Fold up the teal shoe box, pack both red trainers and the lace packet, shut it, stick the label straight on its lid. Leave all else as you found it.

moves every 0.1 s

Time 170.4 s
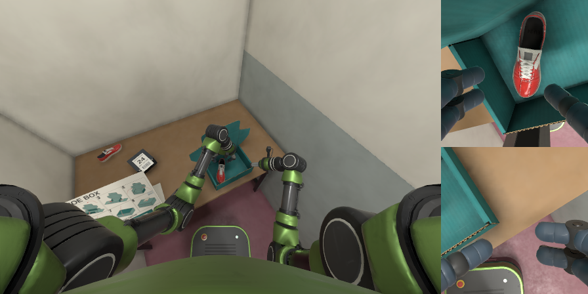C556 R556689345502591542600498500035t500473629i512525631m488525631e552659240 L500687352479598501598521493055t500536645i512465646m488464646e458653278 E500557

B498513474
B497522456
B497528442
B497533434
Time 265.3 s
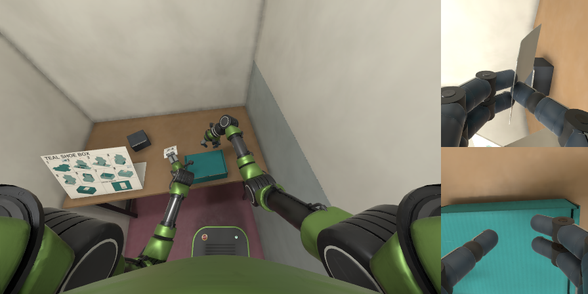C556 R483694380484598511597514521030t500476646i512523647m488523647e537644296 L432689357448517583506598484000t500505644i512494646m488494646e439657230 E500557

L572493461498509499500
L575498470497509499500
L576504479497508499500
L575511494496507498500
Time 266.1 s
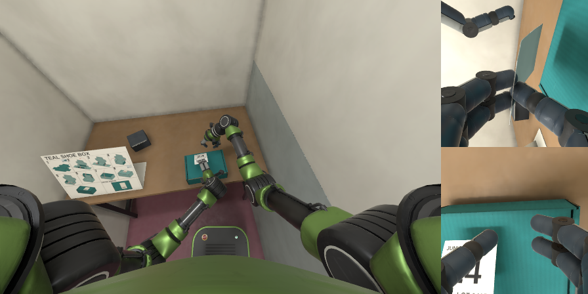C556 R483694380484598511597514521030t500476646i512523647m488523647e537644296 L475693351460524589506597477000t500505644i512494645m488494646e438659241 E500557

L521509512
hold
hold
hold
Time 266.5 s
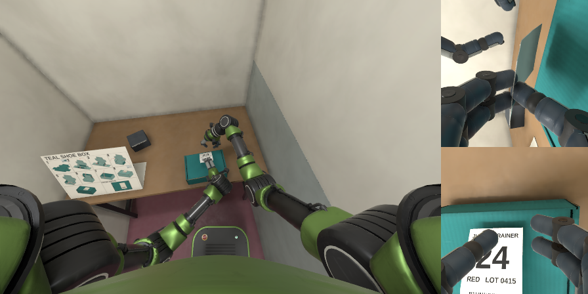C556 R483694380484598511597514521030t500476646i512523647m488523647e537644296 L480696354461525589506597475000t500505644i512494645m488494646e441659246 E500557

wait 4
L500500499
hold
hold
hold
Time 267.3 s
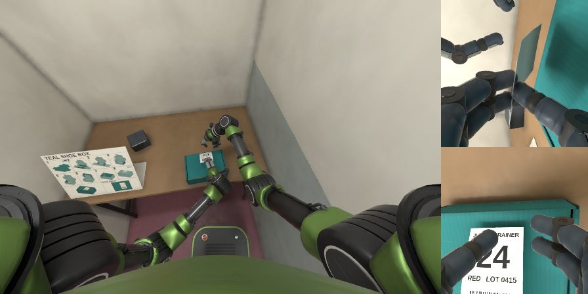C556 R483694380484598511597514521030t500476646i512523647m488523647e537644296 L480696354461525589507597475000t500505644i512494645m488494646e442659246 E500557

L500506499
L501512499
L501516499
R499501498 L501517499
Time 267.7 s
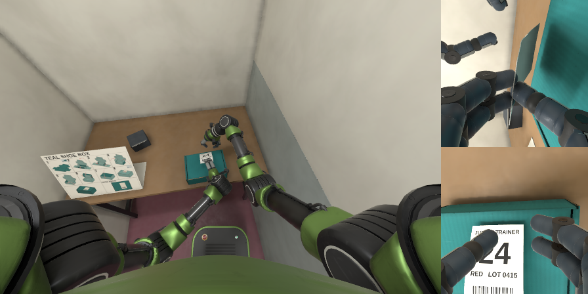C556 R483694380484598511597514521030t500476646i512523647m488523647e537644296 L480699354461525589506597475000t500505644i512494645m488494646e442659246 E500557

R495507490498500496500 L501516498498500499500
R489515482496500493500 L501515496496500499500
R485521475493500490500 L501513494492500498500
R483524472493501489500 L501512493489500498500
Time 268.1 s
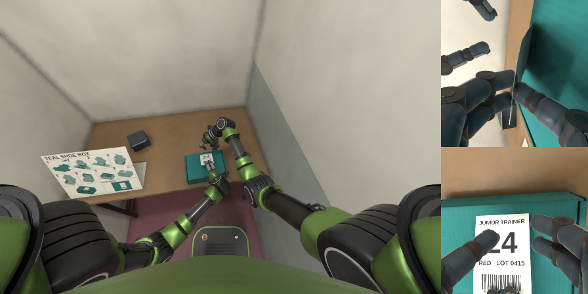C556 R481698376489599507597509520030t500476646i512523647m488523647e535644295 L480704353461528588507596472000t500505644i512494645m488494646e442659246 E500557

R485525474493501490500 L501511494486500497500
R488526478495501492500 L501510494485500497500
R492526485496500495500 L501507496488500497500
R496525491498500497500
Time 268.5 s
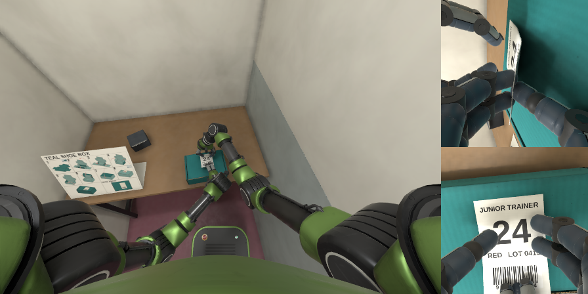C556 R477706369499600501598501519030t500476646i512523647m488523647e532644294 L480708352463542583510590459000t500505644i512494645m488494646e444659248 E500557

R499521495
R500516497
R501510498
hold
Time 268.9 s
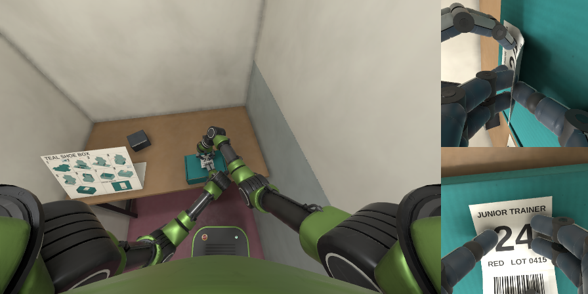C556 R477711369500600500598500519030t500476646i512523647m488522646e531643295 L480708352463545581511589456000t500505644i512494645m488494646e444659248 E500557

L501499499
Lt500479488m500522488
Rm500502502
hold
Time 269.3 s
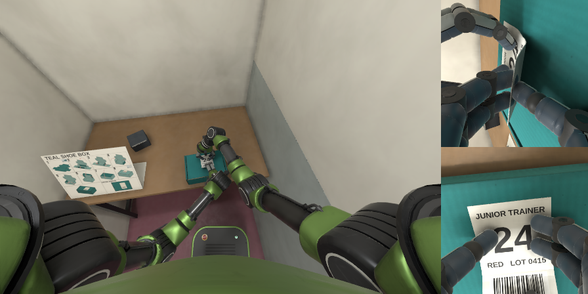C556 R477712369501600500598499519029t500476646i512523647m488522645e531643295 L480708352463545581511589456000t500505644i512495645m488494646e444659249 E500557

L500499499499500500500t500483491i500515492m500517491
Rm500503502 L500498499494500499500t500494498i500505498m500506498
L500497499489500498500t500501500i500499500m500499500
Rm500503503 L500497499487500497500t500502500i500498500m500498500
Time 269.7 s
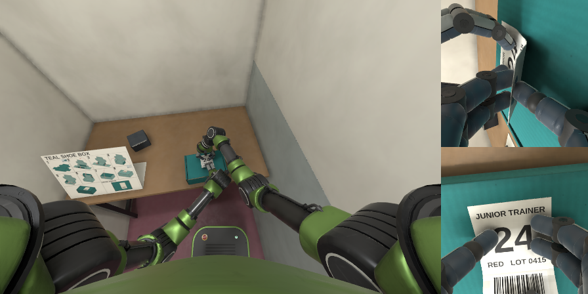C556 R477712369501600500598499519029t500476646i512523647m488522646e531643295 L481708352463549579511587452000t500506645i512494646m488493647e445659250 E500557

L500498499490500498500t500503500i500497500m500497500
Rm500504503 Lt500503499i500495500m500495500
Lt500505499i500494500m500494500
L500498498499500500500t500505499
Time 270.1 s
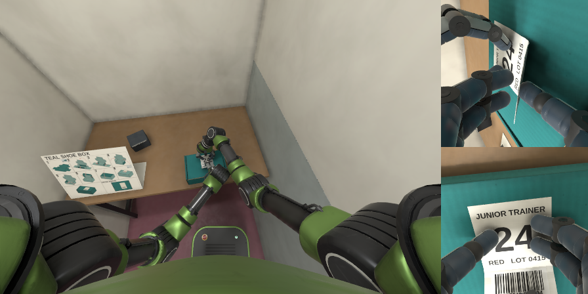C556 R477712369501600500598499519029t500476646i512523647m488522647e531643295 L480708352464556575513582444007t500513645i512490646m488489646e446659251 E500557

Rt500499500m500505502 Lt500504500i500496501
Lt500502500
hold
L500499498499501499500
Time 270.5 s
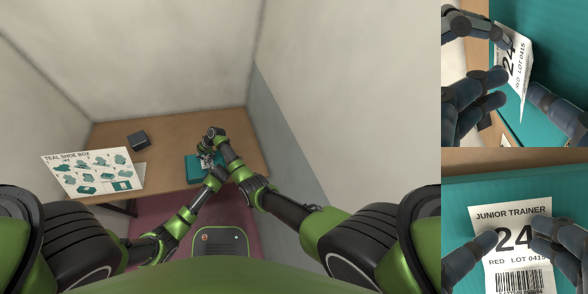C556 R477712369501600500598499519029t500476645i512523647m488522647e531643295 L480708352464556574513582444015t500518646i512486646m488486646e446659251 E500557

Rm500506501 L500499498495503496500t500498499
L499498497490505493500
L499498497486507490500t500497499
Ri500499500 L500498496484509489500
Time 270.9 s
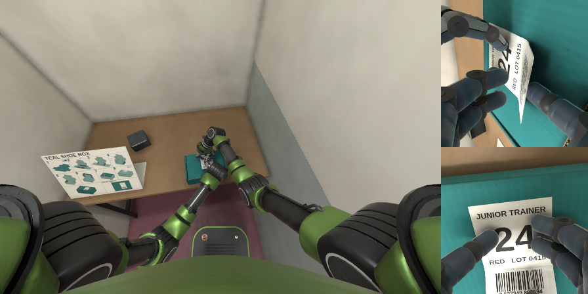C556 R477712369500600500598500519030t500476645i512523646m488523647e531643295 L480708351470564571515576437015t500518646i512486647m488486646e446659251 E500557

L500498496483510489500t500496499
L501499495483510491500
L501498492486508493500
L502498488489506496500t500497499
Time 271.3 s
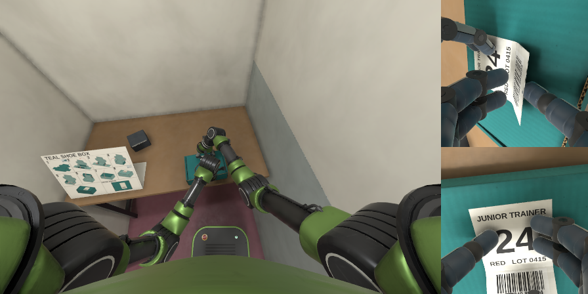C556 R477712368500600500598500519030t500476645i512523646m488524647e531643295 L481708350484578561515563424013t500516645i512486647m488486646e447659253 E500557

L503498484492503498500
L504498481
Rt500498501i500501501m500502501 L505496478t500499500
R501504499 L505495477498501500500
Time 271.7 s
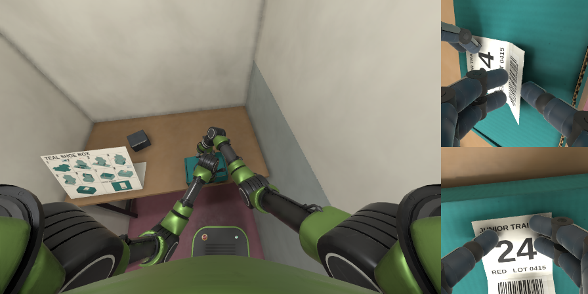C556 R477712368500600500598500519030t500476645i512522646m488525647e531643295 L482709346487582556514558419011t500514645i512486647m488486646e446659252 E500557

Rm500501501 L504495481
Ri500502501 Lt500500499
Rm500500501 Lt500502500
hold
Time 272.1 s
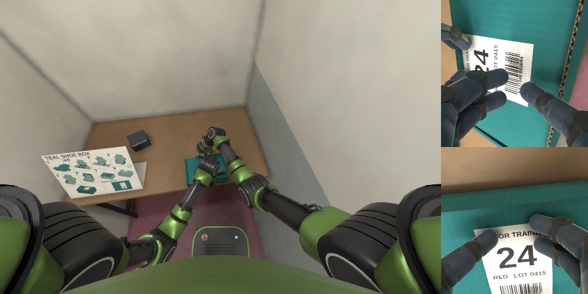C556 R476712369500600500598500519030t500476645i512522647m488525647e531643296 L482707342488582555514557419011t500514645i512486647m488486646e445659251 E500557

Rm500499501
hold
R501503499i500503500m500499500 L499498498t500504500i500495500m500495500
R501498498m500498500 L494490487t500513500i500487500m500487500
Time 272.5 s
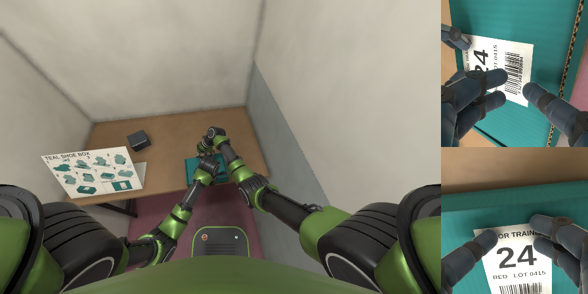C556 R476711369500600500598500519031t500476646i512523647m488525647e531643296 L482707342488582555514557419016t500517646i512484647m488484646e445659250 E500557

R502492495500499500500 L488481474t500520500i500479500m500479500
R504488484i500501500 L481475462t500525500i500474500m500474500
R506487471i500499500 L476474453501502500500t500527500i500472500m500472500
R508493461t500501500 L470478447500504500500t500520500
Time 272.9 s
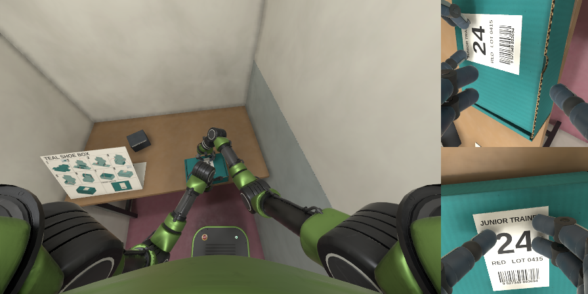C557 R478709363500600500598500520032t500475646i512524647m488523647e533646290 L477700330489582556513557419074t500546646i512455647m488455647e440659241 E500557

R509500460 L466483444500507500500m500488500
R507509470i500499500m500500499 L463487443500508500500
R504515483 L461490443500509500500
R502514493 L461491443500509500500
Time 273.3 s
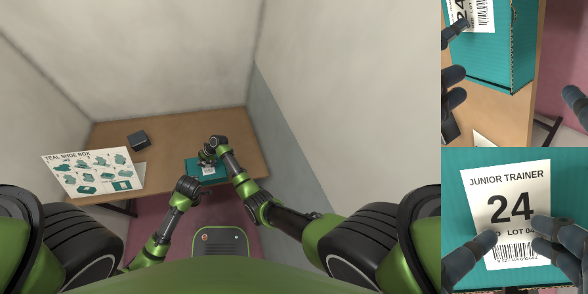C556 R480711355500600500598500520030t500476646i512523647m488523646e536651283 L465696313494582556506557418089t500554646i512448647m488447647e431655223 E500557

L462492445500509501500
R501497497 L473494459500507501500
R503492493
R505490480
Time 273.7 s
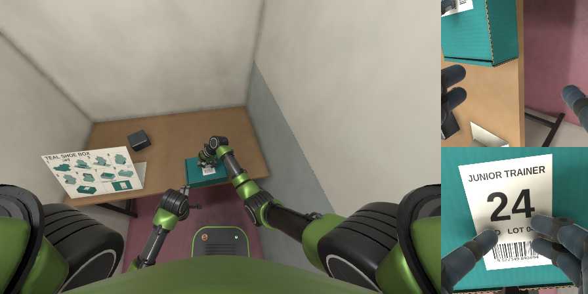C556 R480711354500600500598500520030t500476646i512523647m488523646e537651282 L457695302498582557500557418089t500554646i512448647m488447647e426647206 E500557

R508493469 L499499497
R507503470
R505511479
R502512490
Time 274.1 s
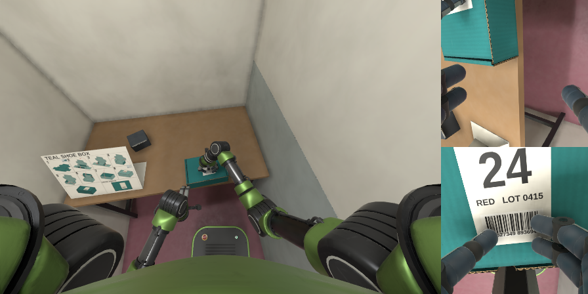C556 R481712347500600500598500520030t500476646i512523647m488523646e540654274 L457694301498582557500557418089t500554646i512448647m488447647e425646205 E500557

hold
R500504503
R499503507
R498503513t500499500
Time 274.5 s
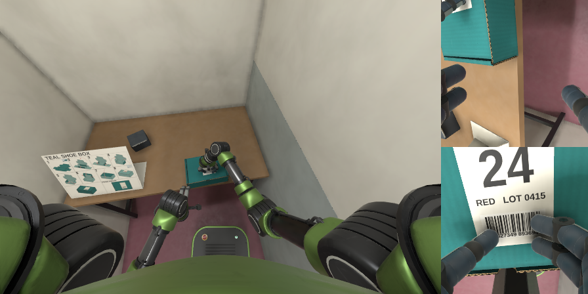C556 R481712348500600500598500520029t500477646i512523646m488523646e540654275 L457694301497582557500557418089t500554646i512448647m488447647e426646205 E500557

R497503517
R497503519
R497503519
R498503515
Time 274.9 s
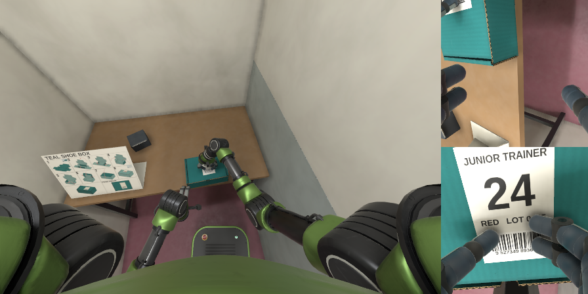C556 R480712353500600500598500520028t500477645i512522646m488523646e538652280 L457694301497582557500557418089t500554646i512448647m488447647e426646205 E500557

R499501511i500502501
R500494506t500498500
R501487504
R501486502i500502501
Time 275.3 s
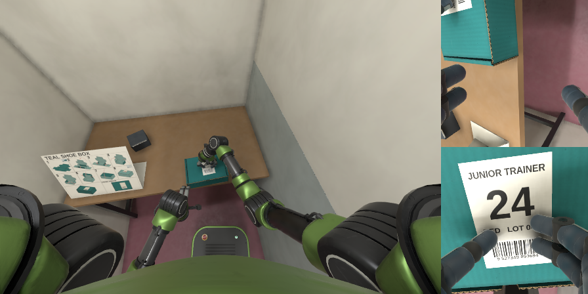C556 R480710354500600500598500520031t500475645i512523647m488523646e537651281 L457694301497583556500556417089t500554646i512448647m488447647e426646204 E500557

R501489500i500501500
Rt500501500i500499500
Ri500499500
hold
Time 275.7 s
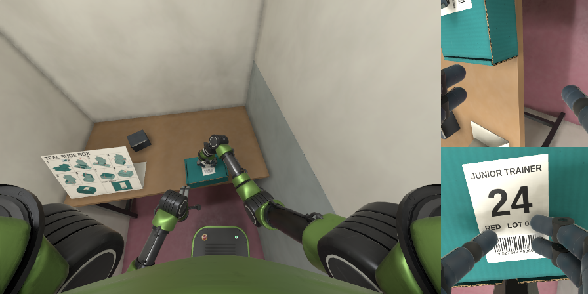C556 R480709355500600500598500520030t500476645i512523647m488523646e537651282 L457694301497582557500557418089t500554646i512448647m488447647e426646205 E500557

hold
R501482500t500495501i500505500m500505501 L513518505501497499500
R504466499t500487501i500513500m500513501 L526536510502494499500
R517455496t500479500i500521500m500521500 L537551514503492499500
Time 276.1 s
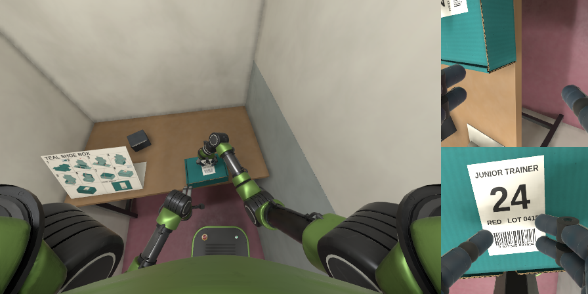C556 R480703355500600500598500520045t500468646i512530647m488530647e537651282 L461700303496582557503557418089t500554646i512448647m488447647e424647207 E500557

R534456491t500479500i500521500m500521500 L541557516503491499500
R551463487 L543558516503491499500
R563470484 L543558516503491499500
R570475483 L540555518503492499500
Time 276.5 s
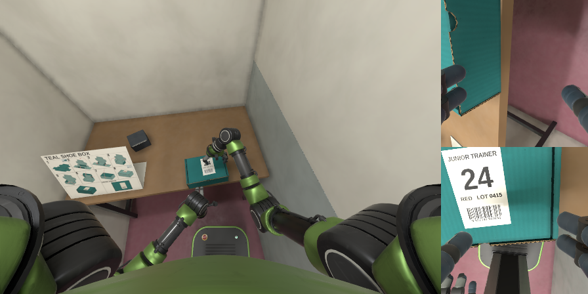C556 R495692351500600501598500520079t500451646i512547647m488547647e542654277 L473719308490580559511560421089t500554646i512448647m488447647e423653221 E500557

R573478482 L534550520502493499500
R573478482 L525540524
R573479482500501500500 L516530526
R573479482504504502500 L508519526
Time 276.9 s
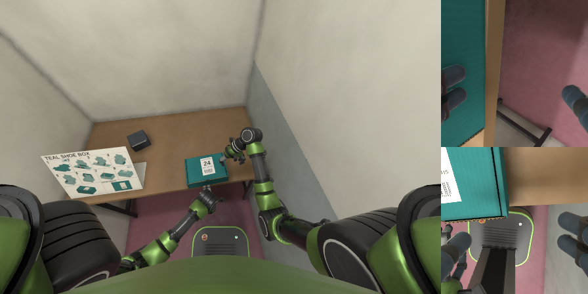C556 R517685346499600501598501520080t500451646i512548647m488548647e549656269 L481731316488579560515561422089t500554646i512448647m488447647e429657232 E500557

R570480482508507503500 L502511525
R552485485508507503500 L499504523
L497501522
L496500521i500499500
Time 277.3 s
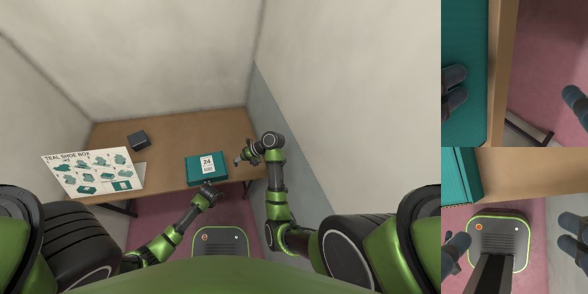C556 R532680343496600509599503514080t500451646i512548647m488548647e553658261 L480733324488579560515561422088t500554646i512448647m488448647e434658236 E500557

R503499499 L495500520
L496500515
L497499506i500498500
L498493492
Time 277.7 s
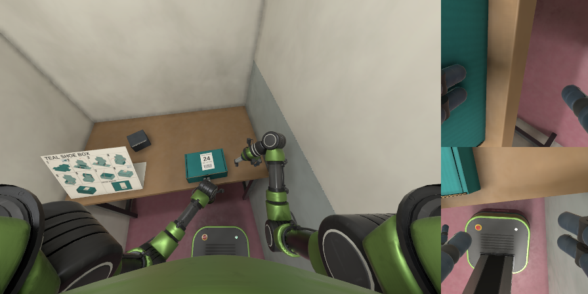C556 R533680342496600509599503513080t500451646i512548647m488548647e554658260 L480733327488579560515561422089t500554646i512448647m488448647e437658238 E500557

L498486478
L495479468
L491474463i500500499
L484468463i500501500
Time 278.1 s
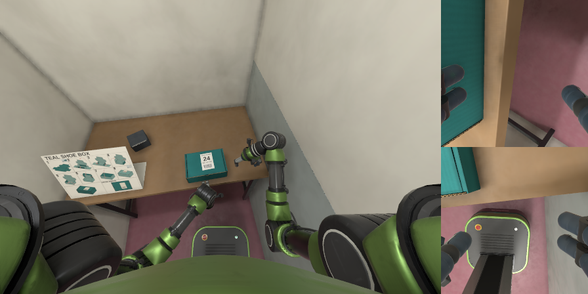C556 R533680342496600509599502513080t500451646i512548647m488548647e554658260 L478727319488579560515561422089t500554646i512447646m488447647e432657233 E500557

L476462464
L470458465
L467455465
L466454466
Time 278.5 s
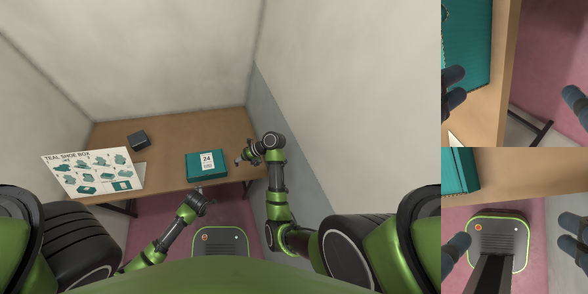C556 R533680342496600509599502513080t500451646i512548647m488548647e554658260 L469714308488579560515561422089t500554646i512447647m488447647e423653221 E500557

L467456468
L475468476
hold
L494492494
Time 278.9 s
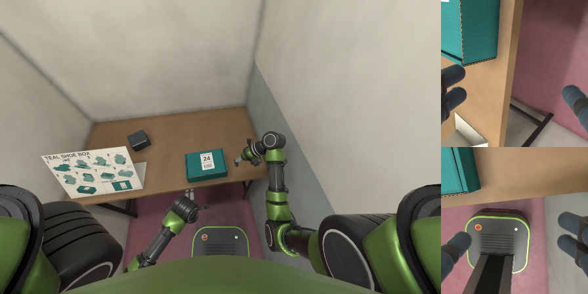C556 R533680343496600509599502513080t500451646i512548647m488548647e554658261 L462705301488579560516561422089t500554646i512447647m488447647e418647210 E500557

hold
hold
hold
hold
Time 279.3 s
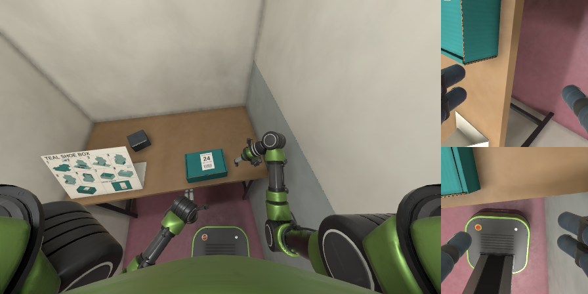C556 R533680342496600509599502513080t500451646i512548647m488548647e554658260 L462704301488579560515561422089t500554646i512447647m488447647e418647210 E500557

hold
hold
hold
hold
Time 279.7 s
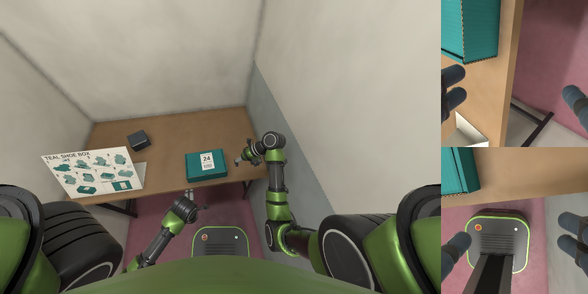C556 R533680343496600509599502513080t500451646i512548647m488548647e554658260 L462704301488579560515561422089t500554646i512447647m488447647e418647210 E500557

hold
